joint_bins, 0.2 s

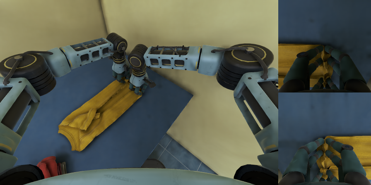R joints 88 10 -105 77 91 -75 -71, 486 1 19, 0 0 -100, -74 67 0, 2, tips 18 -8 133, 19 10 132, -19 9 132, -19 -13 132. L joints 82 17 -96 63 -93 79 5, 566 91 19, 0 0 -100, 75 -67 0, 1, tips 18 7 133, 19 -10 133, -19 -12 131, -19 14 132. Torso joints 648. Base. Head 0 56. Camera 124 0 536, 56 0 -83, 0 -100 0

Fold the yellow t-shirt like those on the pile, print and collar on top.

128 128 128 128 128 128 128 0 128 128 128 128 128 128 128 126 128 128 128 128 128 128 128 129 128 128 128 1 128 119 122 128 144 118 128 149 118 128 109 118 128 128 128 128 128 128
